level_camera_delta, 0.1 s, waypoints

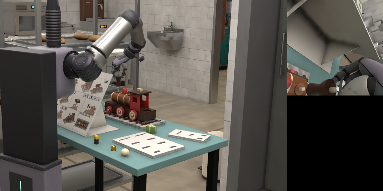R -118 404 2198, -5 96 26, -96 2 -27, 16, tips 13 19 104, 13 58 105, 6 37 54, -9 35 49. Base. Camera 615, 1 22 97, 100 -2 0

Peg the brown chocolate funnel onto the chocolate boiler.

R501514497499499500484t501507498i501493499m500500500r500500500 B500500500
